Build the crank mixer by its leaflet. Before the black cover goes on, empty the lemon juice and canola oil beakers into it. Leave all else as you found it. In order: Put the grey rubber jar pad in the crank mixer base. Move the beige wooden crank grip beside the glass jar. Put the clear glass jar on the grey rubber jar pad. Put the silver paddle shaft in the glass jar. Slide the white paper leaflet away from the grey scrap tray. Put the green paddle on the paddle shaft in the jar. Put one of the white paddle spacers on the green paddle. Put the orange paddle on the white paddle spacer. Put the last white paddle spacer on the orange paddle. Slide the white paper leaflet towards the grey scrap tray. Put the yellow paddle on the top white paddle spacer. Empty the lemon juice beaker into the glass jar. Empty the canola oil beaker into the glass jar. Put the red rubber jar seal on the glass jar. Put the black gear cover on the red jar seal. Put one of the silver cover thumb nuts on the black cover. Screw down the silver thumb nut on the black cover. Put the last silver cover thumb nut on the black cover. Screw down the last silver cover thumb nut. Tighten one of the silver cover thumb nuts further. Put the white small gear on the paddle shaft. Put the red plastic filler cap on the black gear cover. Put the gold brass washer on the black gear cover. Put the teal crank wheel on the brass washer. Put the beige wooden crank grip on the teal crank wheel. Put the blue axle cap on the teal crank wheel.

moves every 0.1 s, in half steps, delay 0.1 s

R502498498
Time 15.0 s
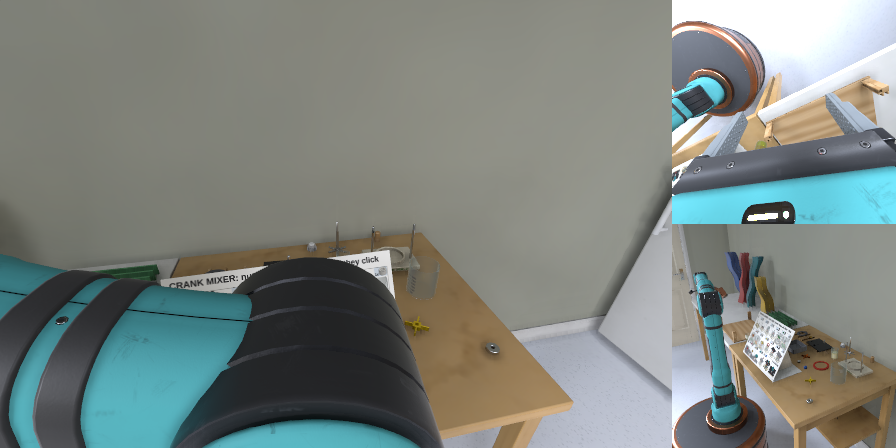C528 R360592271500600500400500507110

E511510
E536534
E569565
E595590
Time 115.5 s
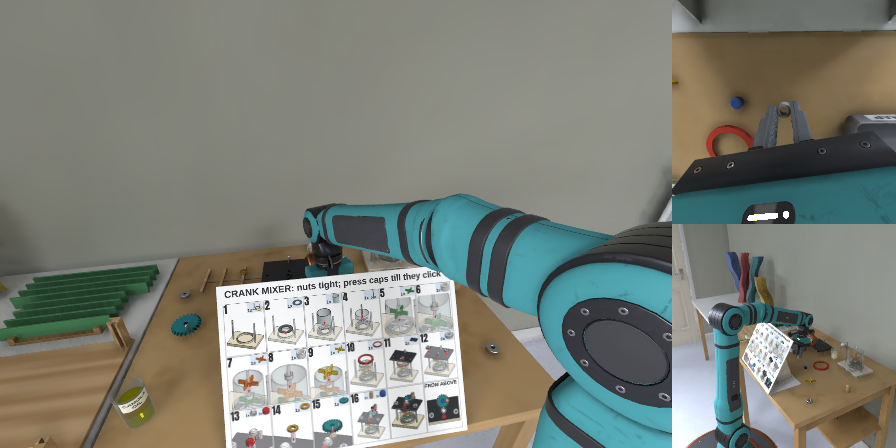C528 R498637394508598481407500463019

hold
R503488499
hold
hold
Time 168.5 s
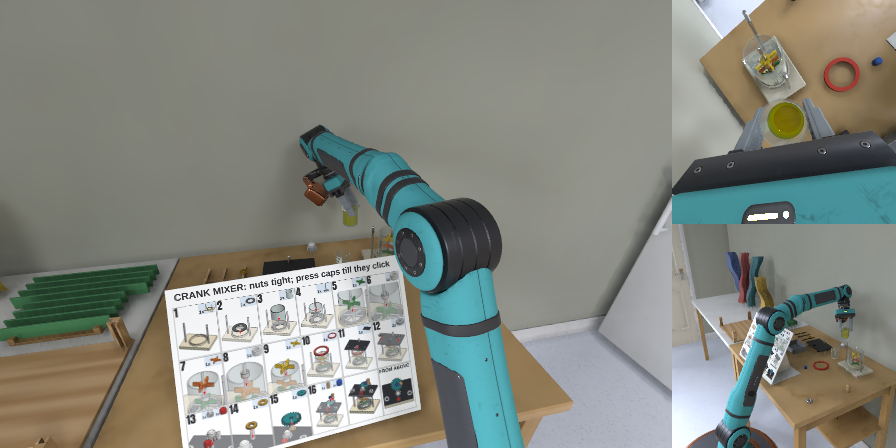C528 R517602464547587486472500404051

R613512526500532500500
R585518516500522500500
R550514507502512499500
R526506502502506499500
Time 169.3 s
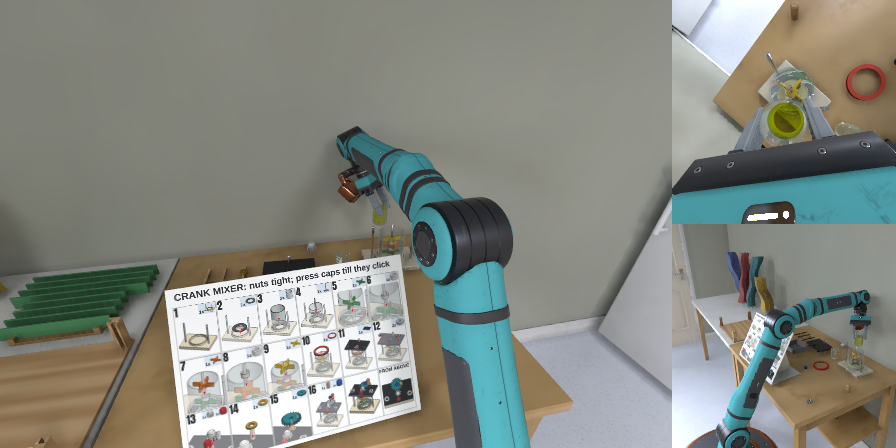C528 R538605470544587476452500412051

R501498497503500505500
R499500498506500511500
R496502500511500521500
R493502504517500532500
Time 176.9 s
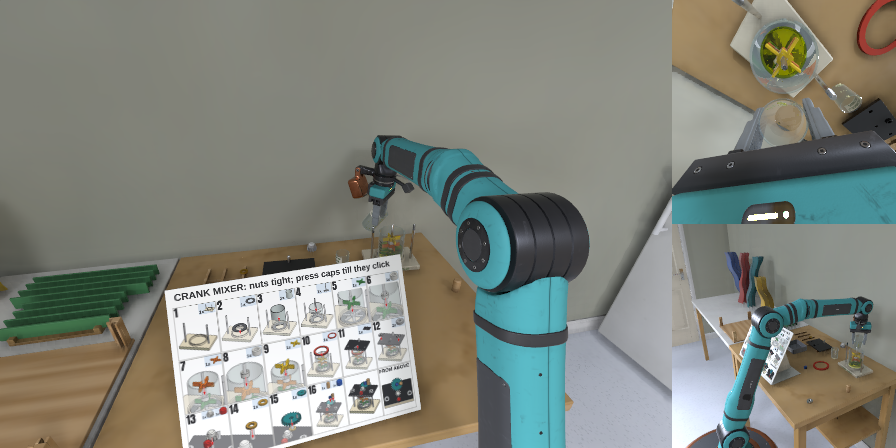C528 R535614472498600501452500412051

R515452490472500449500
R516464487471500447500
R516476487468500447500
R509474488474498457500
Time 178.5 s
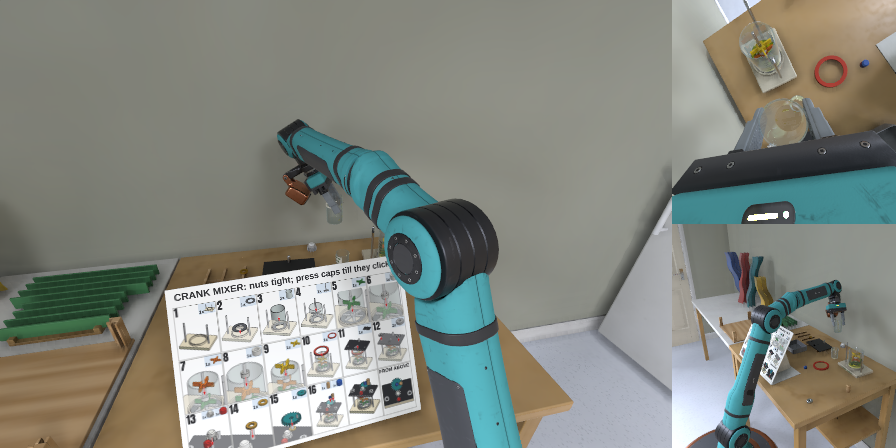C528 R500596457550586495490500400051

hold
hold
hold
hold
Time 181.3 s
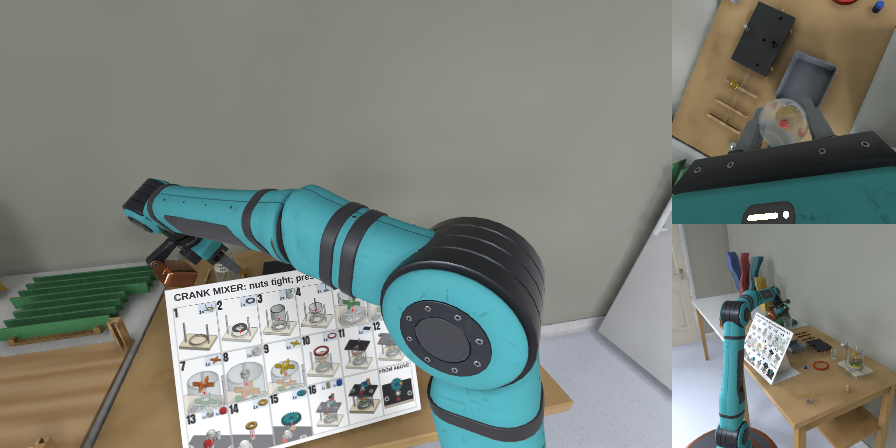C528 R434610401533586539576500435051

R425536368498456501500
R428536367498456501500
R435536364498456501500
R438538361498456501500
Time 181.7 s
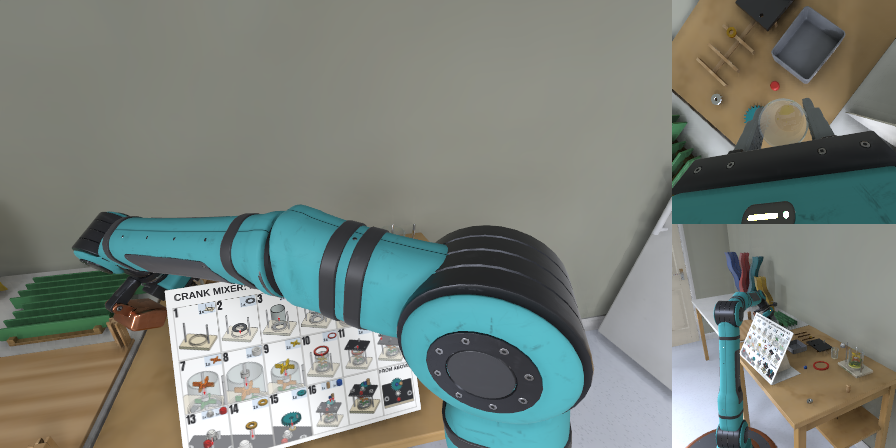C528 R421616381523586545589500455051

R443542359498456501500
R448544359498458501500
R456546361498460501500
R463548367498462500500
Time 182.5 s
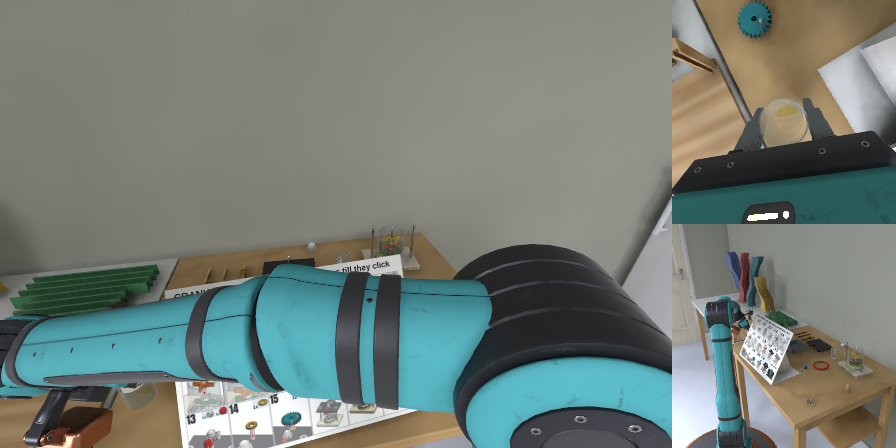C528 R407630342503586551600500494051

hold
hold
hold
hold
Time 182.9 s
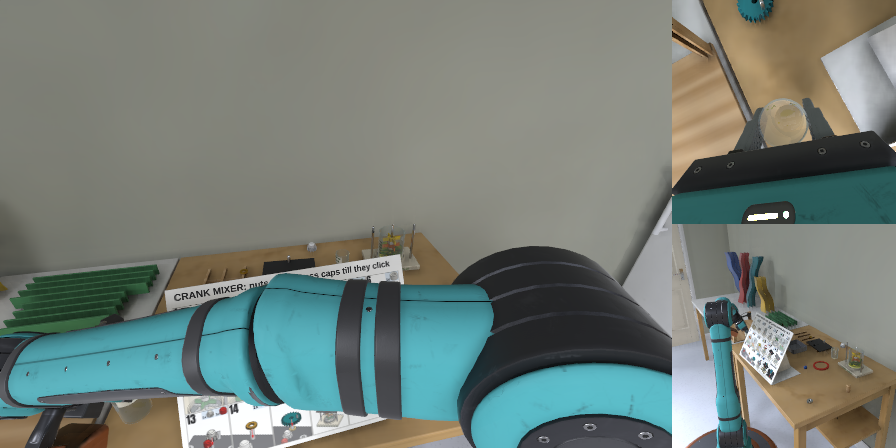C528 R406632339502587550600500496051

hold
hold
hold
hold
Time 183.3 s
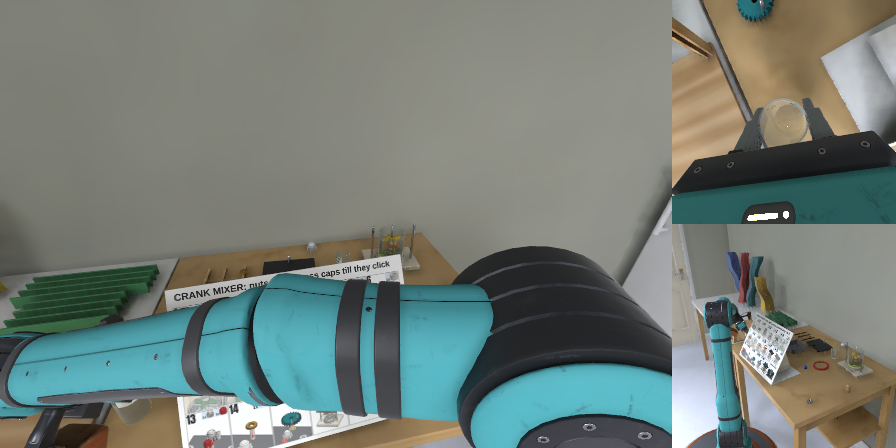C528 R406632339502587550600500496051

hold
hold
hold
hold
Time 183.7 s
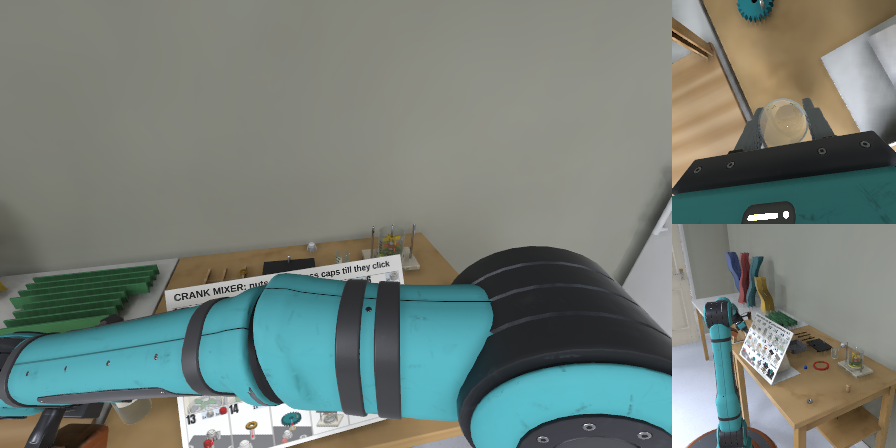C528 R406632339502587550600500496051

hold
R502506498
R500516498
R500526498
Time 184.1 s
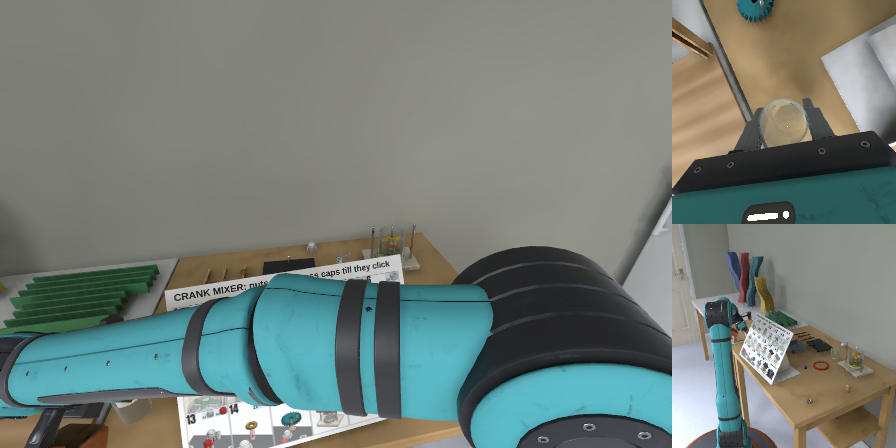C528 R406633339502587550600500496051

R500528498
R500520496
hold
hold
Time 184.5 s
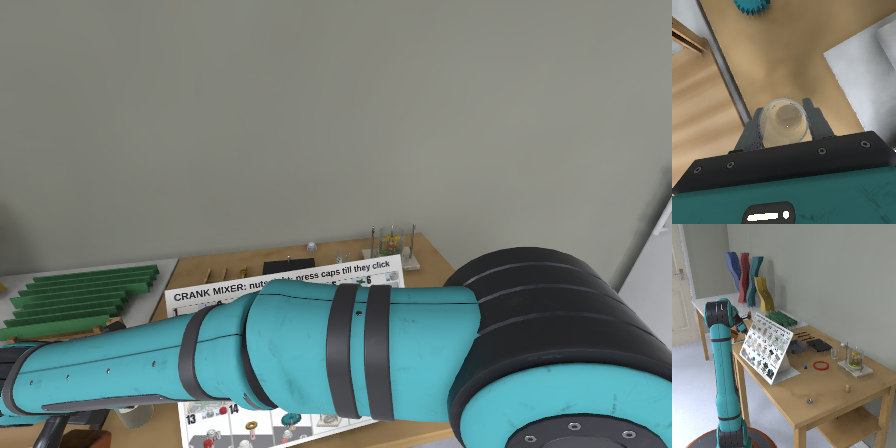C528 R406637339502587550600500496051

R502500498
hold
hold
hold
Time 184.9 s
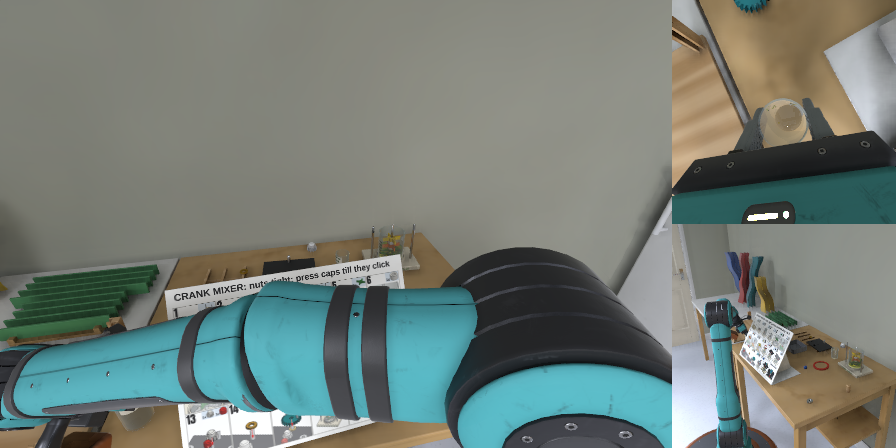C528 R406638339502587550600500496051

R502498500500500500517
hold
hold
hold
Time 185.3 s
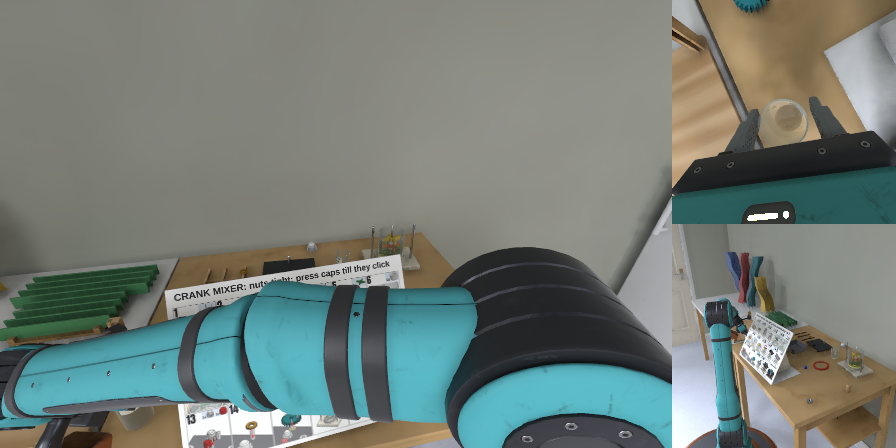C528 R406638339502587550600500496068

hold
hold
hold
hold
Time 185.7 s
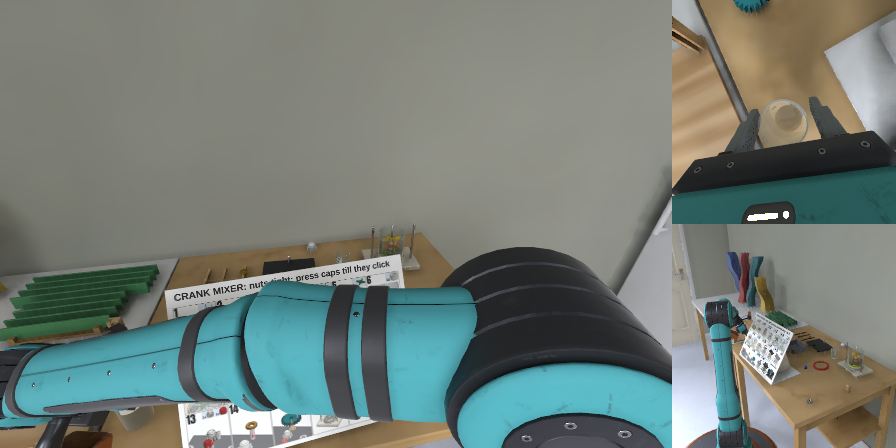C528 R406638339502587550600500496068

hold
hold
hold
hold
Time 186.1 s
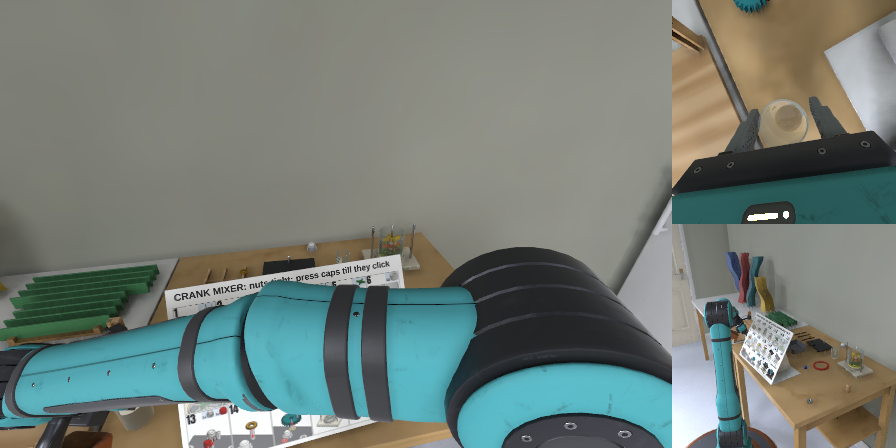C528 R406638339502587550600500496068

hold
hold
hold
hold
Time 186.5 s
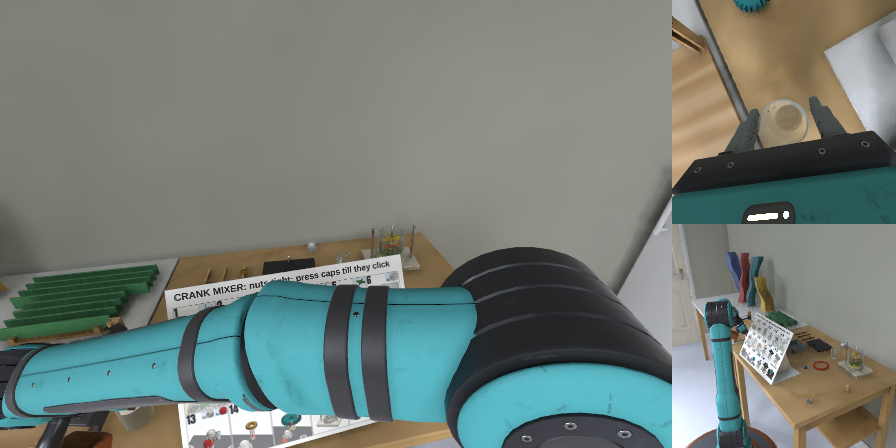C528 R406638339502587550600500496068

hold
R502470498
R502444498
R502418498
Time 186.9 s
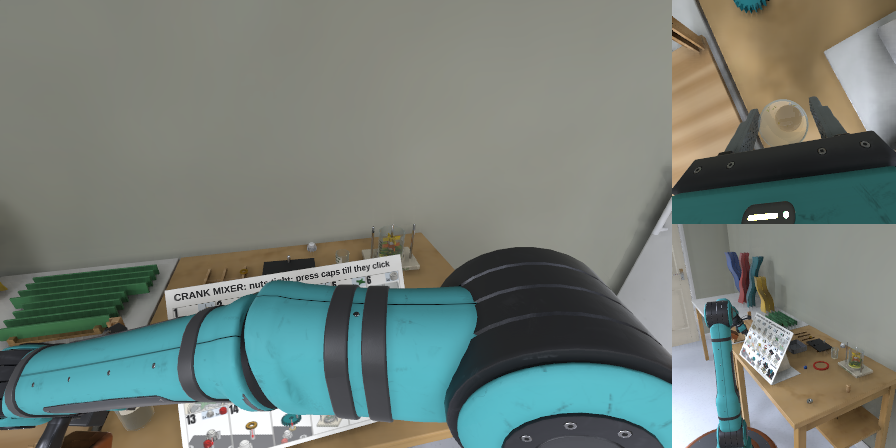C528 R406637339502587550600500496068

R502410500
R501416514
R499426534
R500440568496504500500
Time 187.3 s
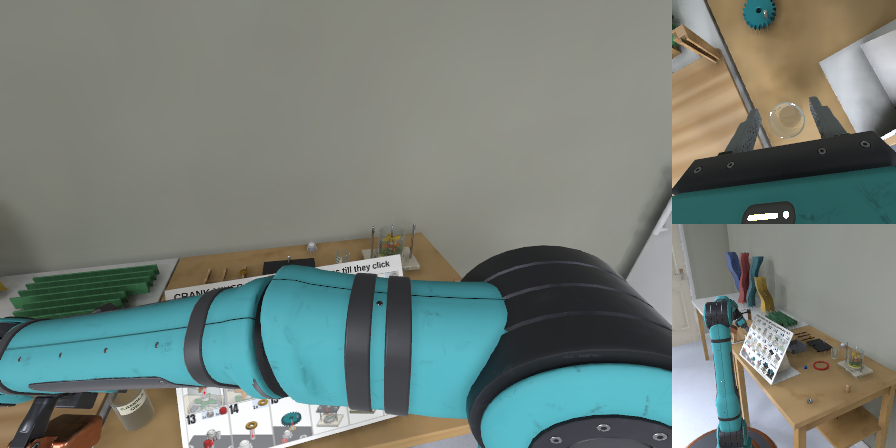C528 R406625339502587550600500496068

R500450600494506500500
R505462626492508500500
R511470640492508500500
R519478643490508501500
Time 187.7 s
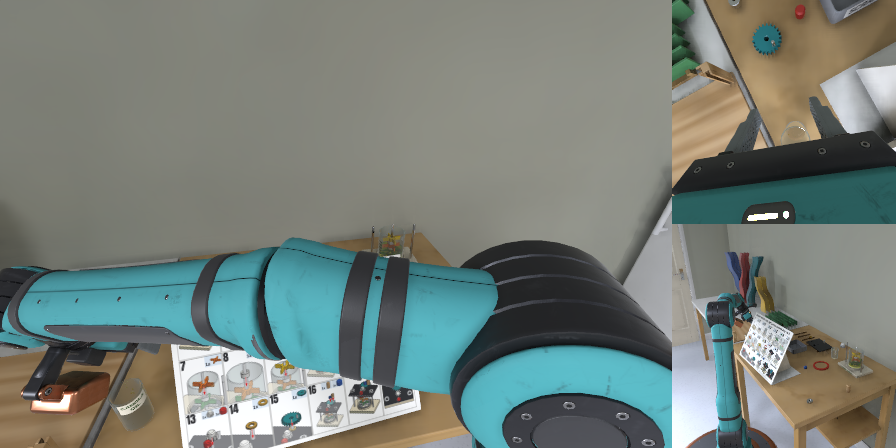C528 R406617352503588547600500494068

R526484645490508501540
R534490644490510503540
R541494643490510503530
R551498640488510503500
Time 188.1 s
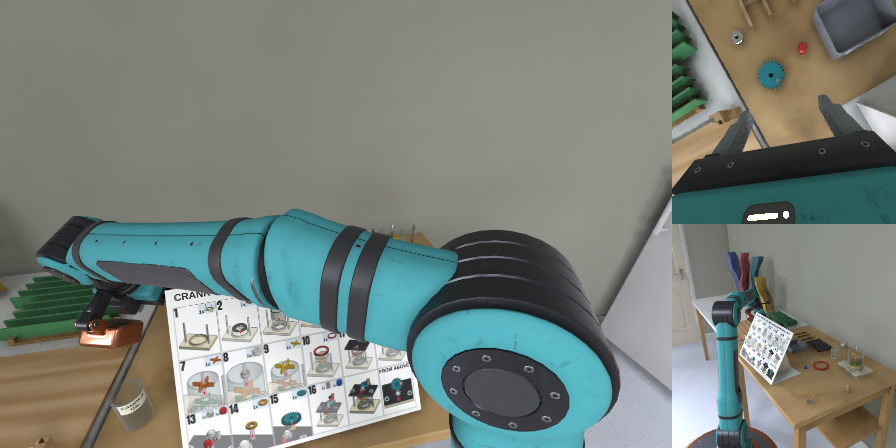C528 R409615374504591541599500490102

R560500636488510501500
R569504630488512502500
R578508624488512502500
R589512617486512502500
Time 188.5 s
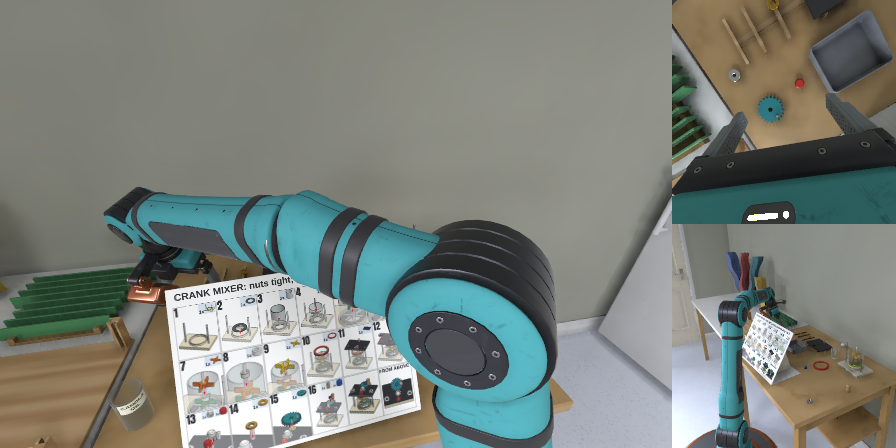C528 R417615396505594535599500484110

R599512611486512502500
R609514599486512503500
R617518590486514503500
R624520577486514503500
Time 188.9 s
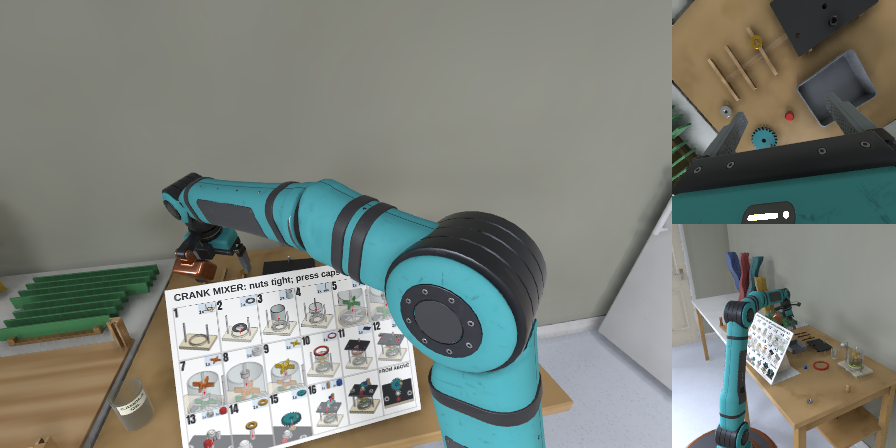C528 R431617414506596527598500478110

R631522567485514506500
R638524553487512506500
R643524543487512504500
R645524530487512504500
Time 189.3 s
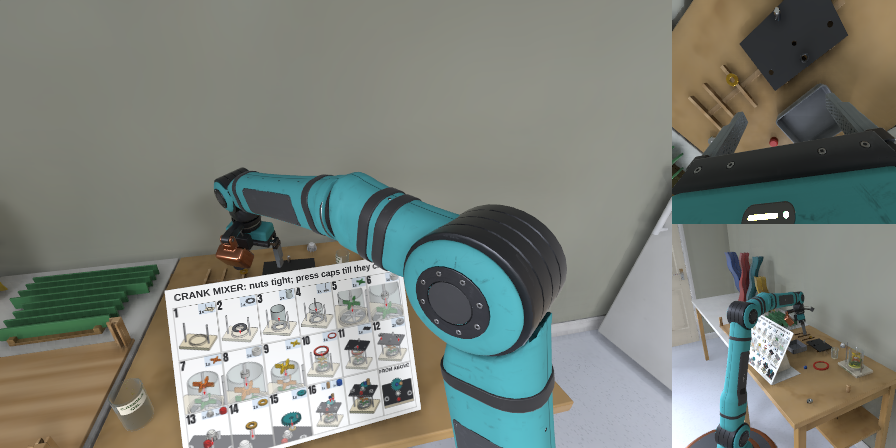C528 R450621425505598519596500471110

R647528521487512504500
R649528510489512504500
R651528500489510504500
R650528490488510502500
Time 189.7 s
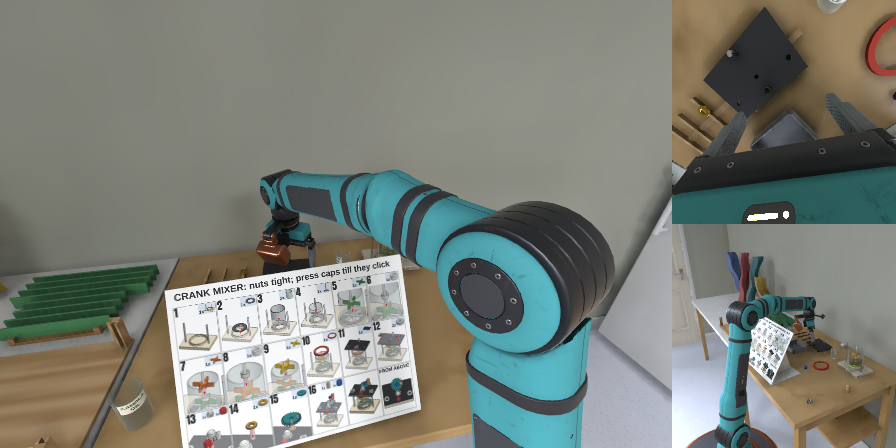C528 R472626429504599512594501465110

R650530483489510504500
R648530476491510504500
R645532468491508504500
R638534462492508501500
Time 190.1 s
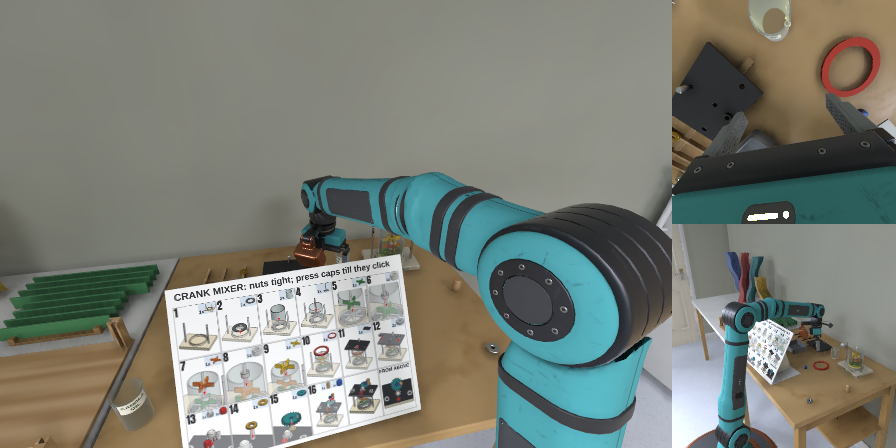C528 R495631428502600506592501461110

R631538460492506501500
R606538463494506501500
R579534470
R546524480
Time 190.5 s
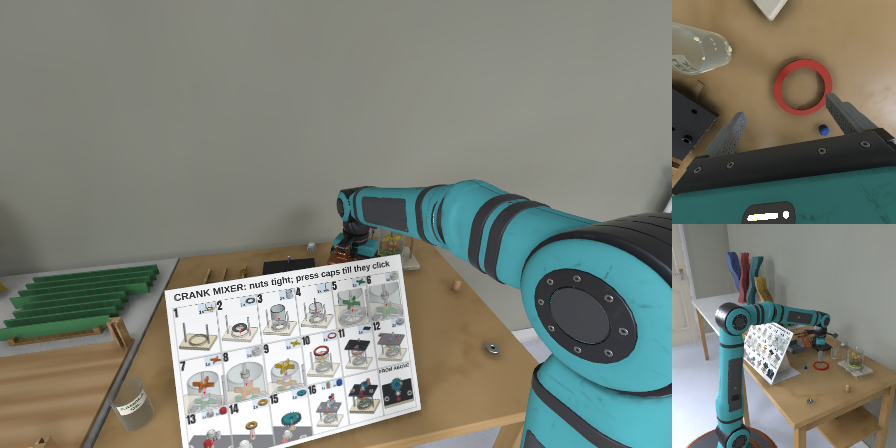C528 R515637422500600501590500457110

R523512489498502501500
hold
hold
hold
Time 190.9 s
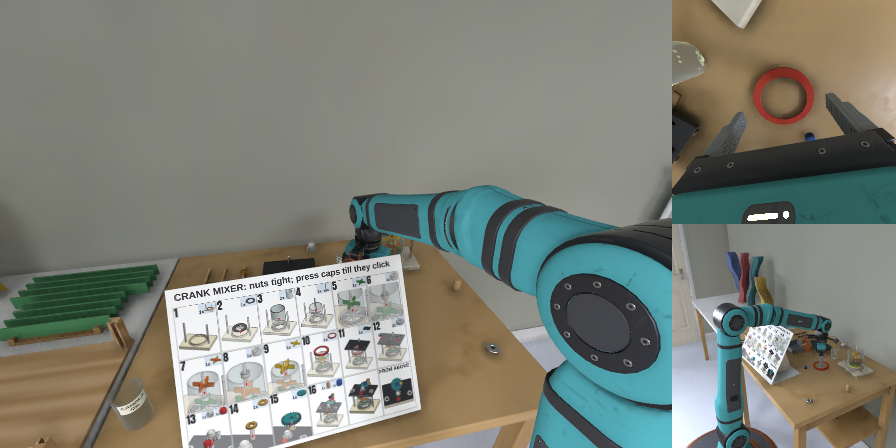C528 R520640420500600500590500456110

hold
hold
hold
hold
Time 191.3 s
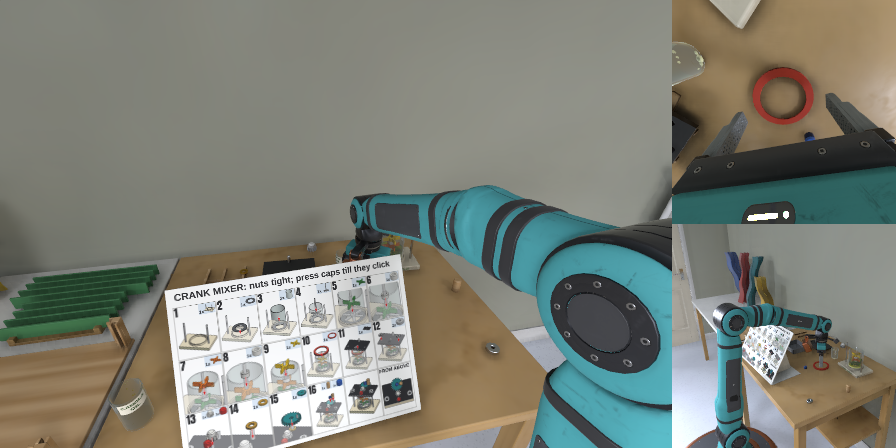C528 R520640420500600500590500456110

hold
hold
hold
hold
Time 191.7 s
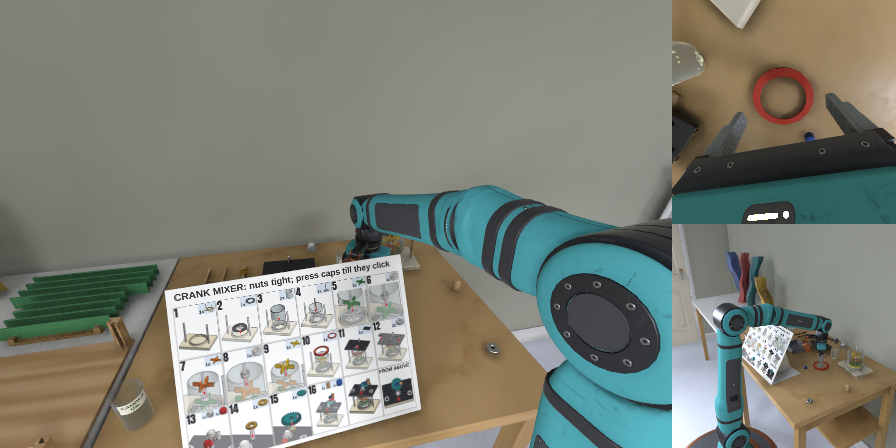C528 R520640420500600500590500456110

hold
hold
hold
hold
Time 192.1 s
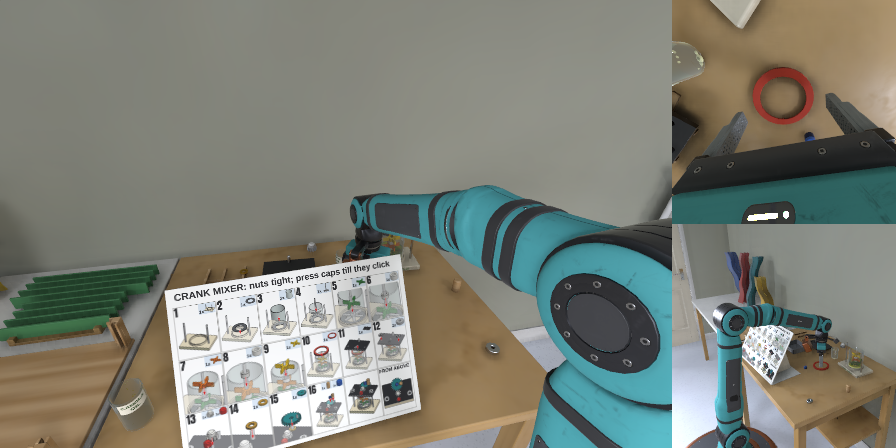C528 R520640420500600500590500456110

hold
hold
R502516499
R501534502
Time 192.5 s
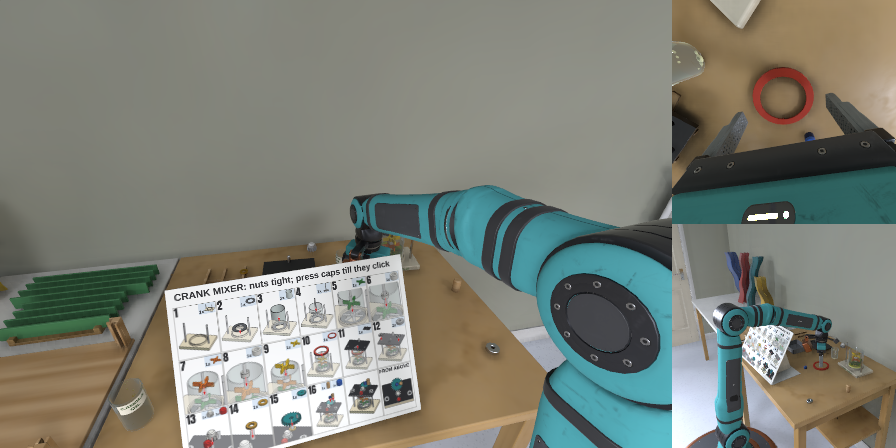C528 R520640420500600500590500456110

R501546502
R501548502
R502532499
R502518499
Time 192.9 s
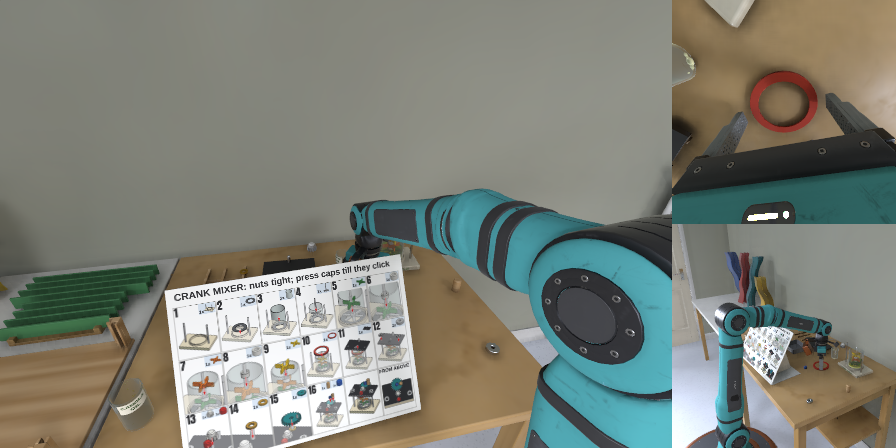C528 R520646421500600500590500456110

hold
hold
hold
R501498497500500500476
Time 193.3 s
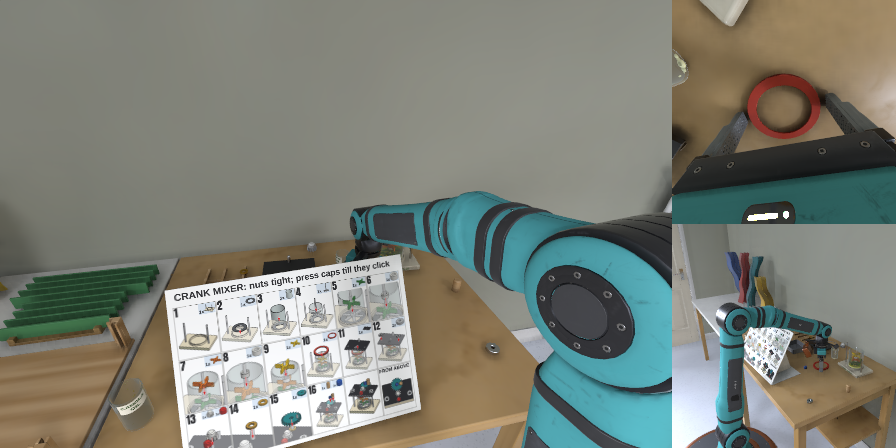C528 R520648421500600500590500456110

hold
hold
hold
R501488497
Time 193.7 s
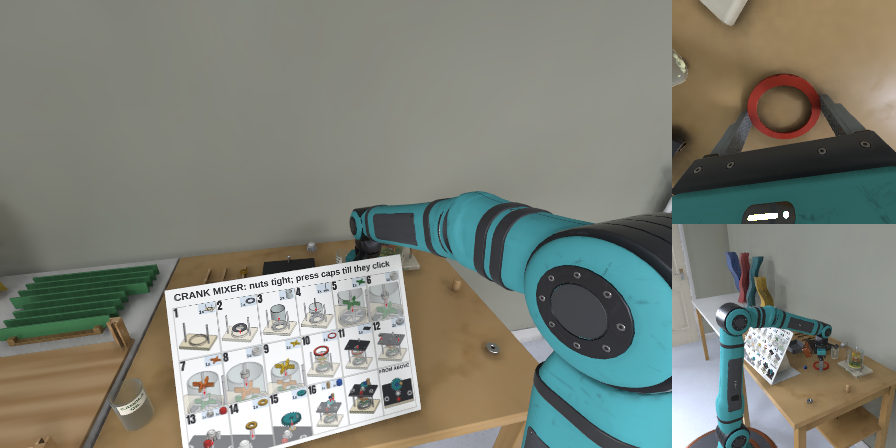C528 R520648421500600500590500456094

R501472497
R502450499
R502432499
R502426499
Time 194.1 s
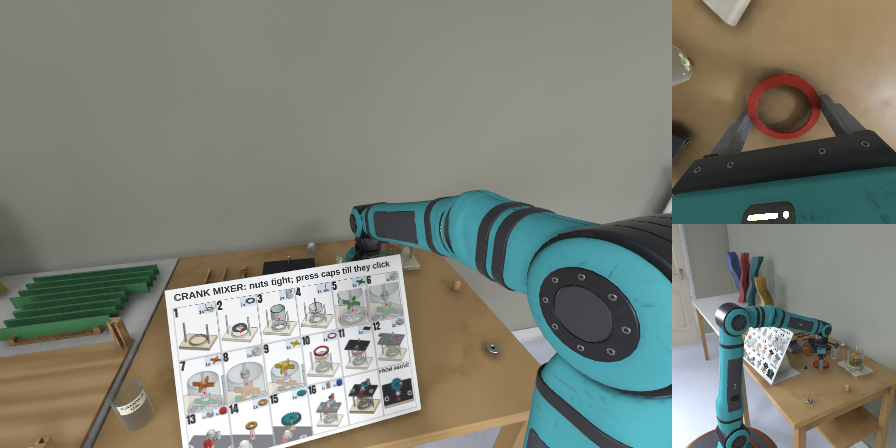C528 R520645420500600500590500456094

R502430499
R501446497
R499464498
R501482497
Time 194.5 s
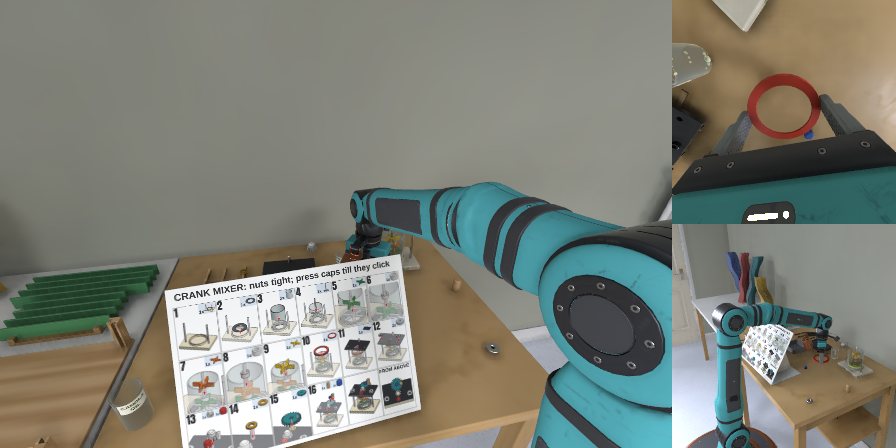C528 R520635421500600500590500456094

hold
hold
hold
hold
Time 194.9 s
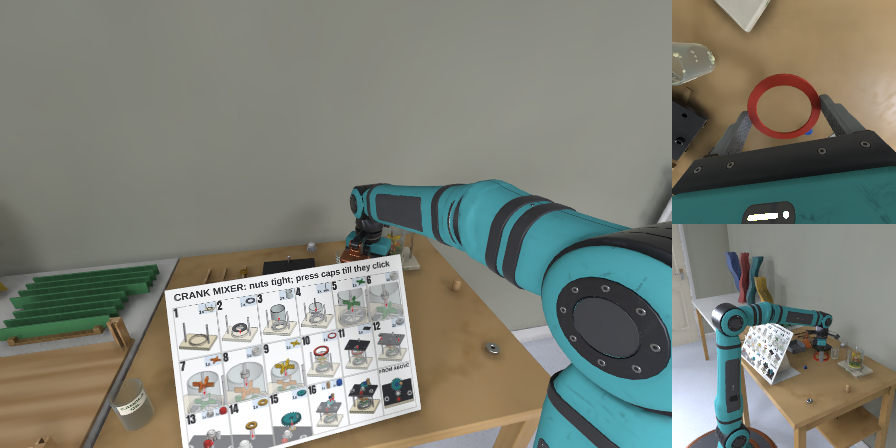C528 R520633421500600500590500456094

hold
hold
hold
hold
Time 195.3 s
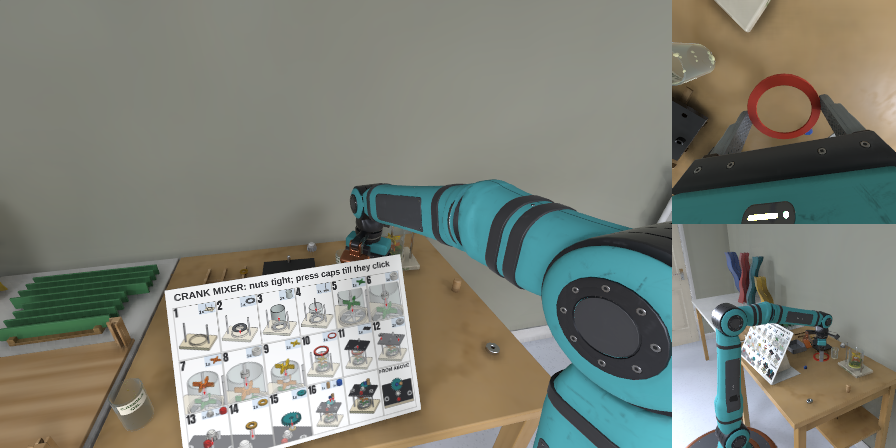C528 R520633421500600500590500456094

hold
hold
R504472503
R508446512
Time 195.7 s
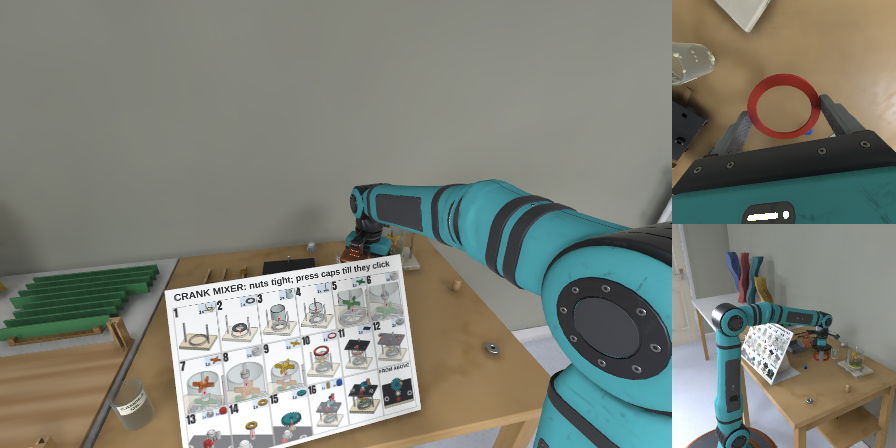C528 R520633421500600500590500456094

R519416531
R532402551500502500500
R545400574
R556406591
